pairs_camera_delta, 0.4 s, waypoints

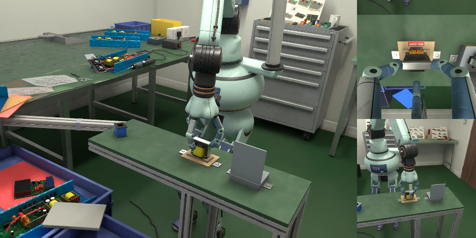R 61 68 1008, -7 92 39, 44 38 -81, 58, tips 0 -39 147, 35 21 147, -27 16 145. Base. Camera 525, 6 -92 -39

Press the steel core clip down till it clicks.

position x=+0 y=+4 z=+2 rotation rx=+0.1 ry=+0.1 rz=-0.1 grip=-4 thumb thumb_x=+0 thumb_y=+1 thumb_z=+0 index index_x=-1 index_y=-1 index_z=+0 middle middle_x=+1 middle_y=+0 middle_z=-1 | base forward=+0 left=+0 turn_left=+0.0
